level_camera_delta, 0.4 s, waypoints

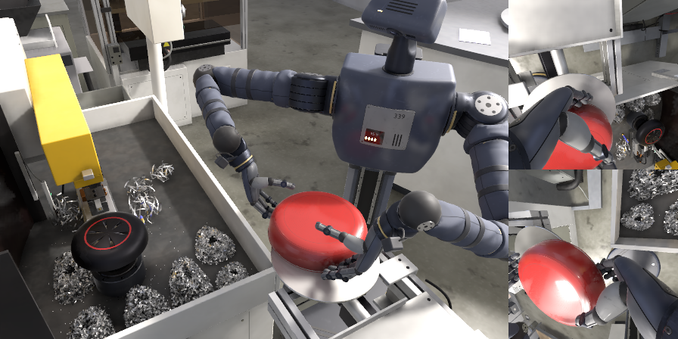R 84 699 789, 93 19 -31, -25 95 -19, 86, tips 15 -3 124, 21 98 125, 4 97 125, -12 98 122, -27 94 107. L 155 657 584, -84 32 44, -18 -93 33, 96, tips 15 12 123, 21 -106 124, 4 -106 125, -13 -107 121, -28 -104 102. Camera 1061, 0 60 80, 100 -1 0

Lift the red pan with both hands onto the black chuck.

R500500500500500500499t500500500i500499501m500500500r500500500l499504498 L530498504500499500500t500500500r500501501l500500500
